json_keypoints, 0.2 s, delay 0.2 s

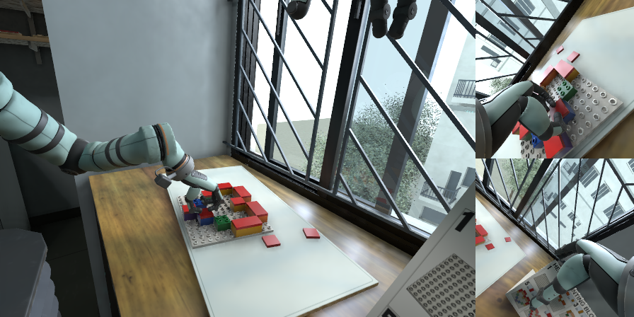R 469 -170 403, 0 0 -100, 100 0 0, 81, tips 13 -10 103, 18 89 104, 3 90 105. L 481 156 38, 0 1 -100, -99 12 0, 5, tips 14 -26 89, 15 -52 90, 5 -36 62. Camera 296 -316 356, 47 82 -33, 88 -48 5
{"right": {"points": [468.7, -170.5, 523.0, 418.2, -170.5, 403.1, 518.8, -170.5, 403.0], "thumb": [12.6, -10.3, 103.3], "index": [17.8, 89.0, 104.3], "middle": [3.4, 89.6, 105.3]}, "left": {"points": [480.4, 155.1, 158.3, 468.3, 157.3, 38.3, 493.1, 154.2, 38.3], "thumb": [14.4, -26.5, 89.2], "index": [15.2, -51.9, 90.1], "middle": [5.4, -36.2, 62.2]}}

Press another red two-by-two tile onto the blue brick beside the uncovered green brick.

{"right": {"points": [469.8, -170.4, 522.5, 419.1, -170.5, 402.7, 519.7, -170.4, 402.3]}, "left": {"points": [480.3, 155.3, 147.1, 467.6, 157.6, 27.1, 492.9, 154.5, 27.1], "thumb": [14.7, -27.2, 89.9], "index": [15.1, -52.2, 90.9], "middle": [5.4, -36.3, 61.5]}}
